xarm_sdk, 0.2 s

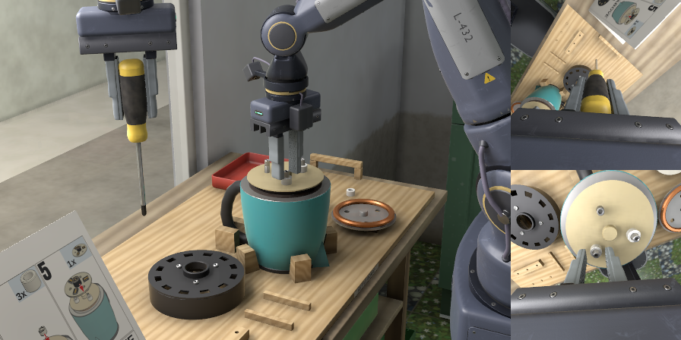R 471 21 193, 0 0 -100, -35 -94 0, 27. L 518 336 379, -1 0 -100, 82 57 -1, 29. Base. Camera -36 1041 652, 45 -81 -38, -88 -48 -2
right.set_servo_cartesian([470.6, 21.1, 193.0, 179.7, 0.0, -20.3])
right.set_gripper_position(208)
left.set_servo_cartesian([518.3, 336.2, 378.5, -179.5, -0.6, 124.8])
left.set_gripper_position(223)
base.move(0.0, 0.0, 0.0)

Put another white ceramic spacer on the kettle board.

right.set_servo_cartesian([471.0, 20.2, 185.3, 179.8, -0.1, -20.3])
left.set_servo_cartesian([518.2, 336.4, 378.8, -179.6, -0.7, 124.8])
left.set_gripper_position(1)
